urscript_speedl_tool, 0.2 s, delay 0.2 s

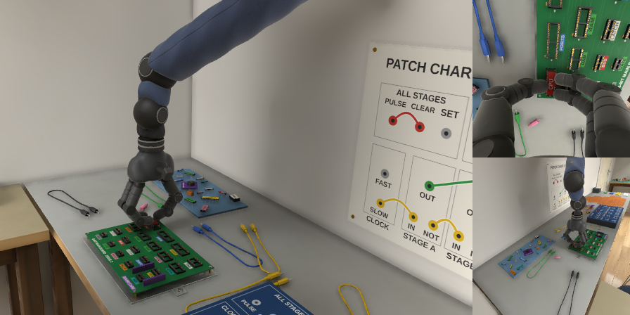R -183 474 988, 0 100 0, -82 0 -58, 9, tips 0 -16 159, 15 15 160, -15 15 160. Camera 507, 1 30 95, 100 -4 0

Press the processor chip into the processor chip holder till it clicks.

speedl(in_tool([0.005, -0.003, 0.027, 0.00, 0.00, 0.00]), a=5)
rq_move(255)
set_thumb([0.000, 0.000, 0.000])
set_index([0.000, 0.000, 0.000])
set_middle([0.000, 0.000, 0.000])
